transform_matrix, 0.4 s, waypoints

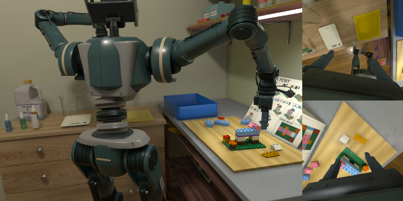R 146 -596 131, 0 0 -100, -99 17 0, 73. L 380 260 402, 0 0 -100, 0 -100 0, 110. Base. Camera -897 -471 465, 92 32 -23, 32 -95 -4
right matrix: -0.168 -0.986 -0.003 0.146 -0.986 0.168 -0.001 -0.596 0.002 0.003 -1.000 0.131; gripper: 0.073
left matrix: 1.000 0.001 0.000 0.380 0.001 -1.000 0.000 0.260 0.000 0.000 -1.000 0.402; gripper: 0.110
base: 0.000 0.000 0.000

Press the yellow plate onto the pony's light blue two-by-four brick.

right matrix: -0.711 -0.703 -0.010 0.101 -0.703 0.711 0.005 -0.615 0.004 0.011 -1.000 0.084
